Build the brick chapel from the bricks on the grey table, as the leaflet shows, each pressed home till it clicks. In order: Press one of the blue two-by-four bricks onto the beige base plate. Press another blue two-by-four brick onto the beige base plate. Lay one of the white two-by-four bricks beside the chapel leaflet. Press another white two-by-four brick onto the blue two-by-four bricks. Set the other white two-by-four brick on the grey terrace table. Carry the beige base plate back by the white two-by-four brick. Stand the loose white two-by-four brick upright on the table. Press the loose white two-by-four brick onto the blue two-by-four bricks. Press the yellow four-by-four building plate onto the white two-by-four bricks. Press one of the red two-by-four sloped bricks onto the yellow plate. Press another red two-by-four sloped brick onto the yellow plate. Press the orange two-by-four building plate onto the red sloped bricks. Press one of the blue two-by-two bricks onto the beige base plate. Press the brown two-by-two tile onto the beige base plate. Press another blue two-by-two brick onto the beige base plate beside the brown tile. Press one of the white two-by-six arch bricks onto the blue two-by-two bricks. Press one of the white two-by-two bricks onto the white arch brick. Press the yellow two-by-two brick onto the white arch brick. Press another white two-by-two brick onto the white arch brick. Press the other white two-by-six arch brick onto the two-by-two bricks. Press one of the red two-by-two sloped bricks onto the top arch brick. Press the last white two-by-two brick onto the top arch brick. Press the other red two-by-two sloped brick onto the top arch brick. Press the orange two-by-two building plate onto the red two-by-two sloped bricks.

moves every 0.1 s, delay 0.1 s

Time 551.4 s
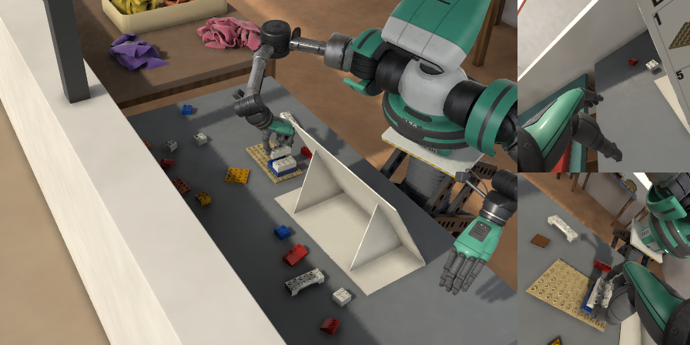C539 R518780623501600500588499548036t513514624i513585625m506545563r490543555l478542551e516723686 L616762485501600500572499570096t515512623i521394624m504394625r487393622l472396602e703755526

hold
R500509499500498501500
R501517497500497502500
R502516496t503545485i508448482
R502509496
R501505498
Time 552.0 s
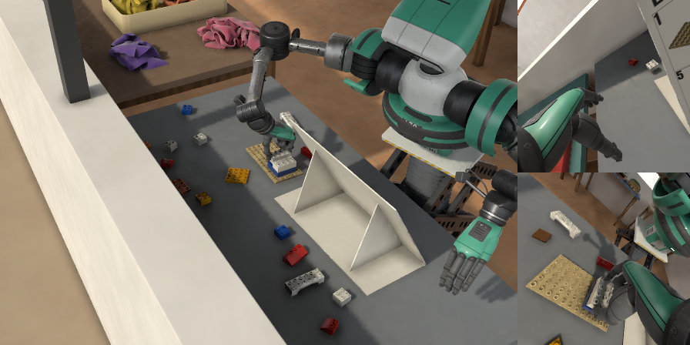C539 R518785622499600501587501550036t513514624i514585625m506545563r490543555l478542551e516724685 L616762485501600500572499570096t515512623i521394624m504394625r487393622l472396602e703755526

R500504500
R498503499
R497503499
R499503500t508544486i504448483
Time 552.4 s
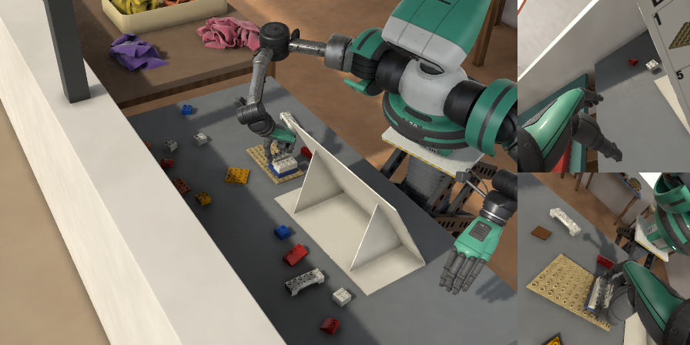C539 R518785621499600500587501550036t510515624i517586625m506545563r490543555l478542551e515724684 L616762485501600500572499570096t515512623i521394624m504394625r487393622l472396602e703755526

R502503501
R504503502
R504503503t510544486
R502503502
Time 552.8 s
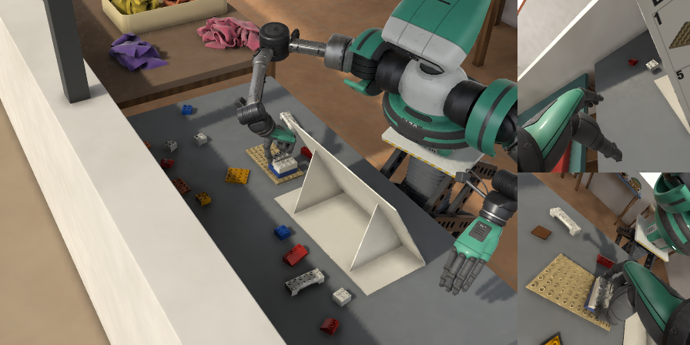C539 R518785621498600500587501550036t510515624i517586625m506545563r490543555l478542551e516724684 L616763485501600500572499570096t515512623i521394624m504394625r487393622l472396602e703755526

R498504500
R497508500
R498512500t510544485
R499515501
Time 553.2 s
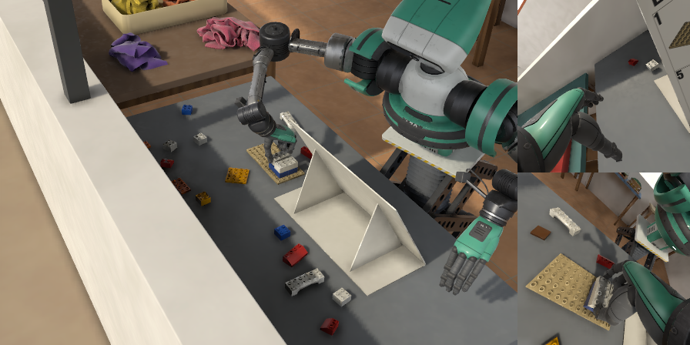C539 R519786621498600500587501550035t511515624i517587624m506545563r490543555l478542551e516724684 L616762485501600500572499570096t515512623i521394624m504394625r487393622l472396602e703755526

R499517501500500499500t508544485i504449485
R499517501
hold
hold
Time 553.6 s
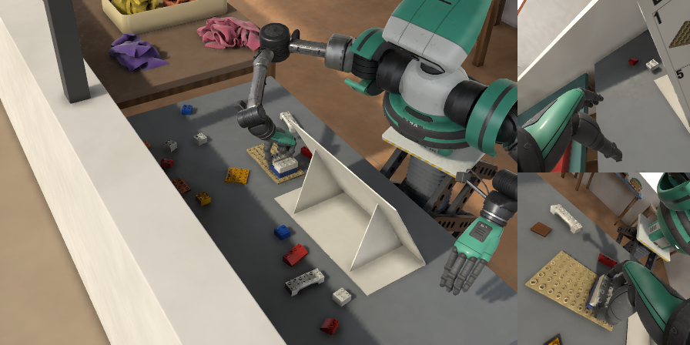C539 R519789621499600500586501550036t514515624i512587624m506545563r490543555l478542551e515725684 L616763485501600501572499570096t515512623i521394624m504394625r487393622l472396602e703755526

Rt505542484i509449482
Rt503533490i506460490
R499503501t501511498i502486499
R499501501t500499500i500501500
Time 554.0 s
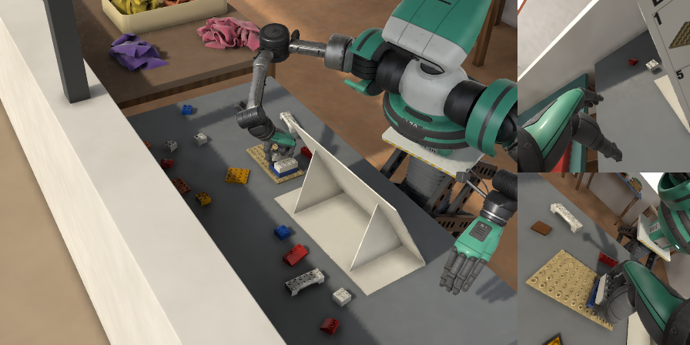C539 R518789621499600500586501550028t515521623i513582624m506545563r490543555l478542551e515725684 L616762485501600500572499570096t515512623i521394624m504394625r487393622l472396602e703755526

Rt500498500
R500501501i500502500
Rt500498500i500502500
Rt500493500i500505500m500500502r500499501l500499501
